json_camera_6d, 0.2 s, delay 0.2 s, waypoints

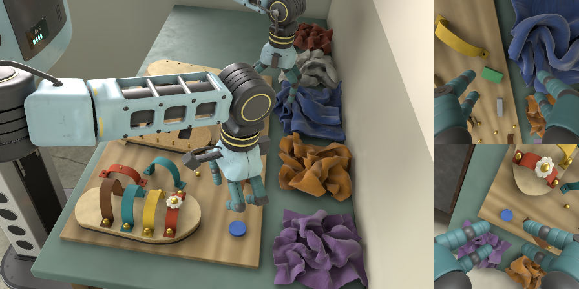R 28 89 678, -4 72 69, -37 -65 66, 39, tips 19 -28 112, 19 28 112, -19 28 112, -19 -28 112. L 145 -143 991, -4 73 68, 94 26 -22, 88, tips 19 52 131, 19 -53 131, -19 -53 131, -19 53 131. Base. Camera 663, 4 -72 -69
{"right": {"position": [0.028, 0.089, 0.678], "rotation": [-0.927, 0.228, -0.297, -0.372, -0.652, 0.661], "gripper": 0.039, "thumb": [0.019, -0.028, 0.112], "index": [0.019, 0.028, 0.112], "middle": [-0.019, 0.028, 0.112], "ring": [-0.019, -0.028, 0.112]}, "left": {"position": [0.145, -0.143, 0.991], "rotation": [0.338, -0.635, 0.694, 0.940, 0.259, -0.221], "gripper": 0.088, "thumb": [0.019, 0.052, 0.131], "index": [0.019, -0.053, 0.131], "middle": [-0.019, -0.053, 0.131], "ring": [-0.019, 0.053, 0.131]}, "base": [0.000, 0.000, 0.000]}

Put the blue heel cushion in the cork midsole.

{"right": {"position": [0.025, 0.133, 0.719], "rotation": [-0.929, 0.224, -0.295, -0.367, -0.657, 0.659], "gripper": 0.040, "thumb": [0.019, -0.028, 0.112], "index": [0.019, 0.028, 0.112], "middle": [-0.019, 0.028, 0.112], "ring": [-0.019, -0.028, 0.112]}, "left": {"position": [0.144, -0.143, 0.990], "rotation": [0.338, -0.635, 0.694, 0.940, 0.259, -0.221], "gripper": 0.067, "thumb": [0.019, 0.039, 0.123], "index": [0.019, -0.041, 0.127], "middle": [-0.019, -0.041, 0.126], "ring": [-0.019, 0.041, 0.126]}, "base": [0.000, 0.000, 0.000]}
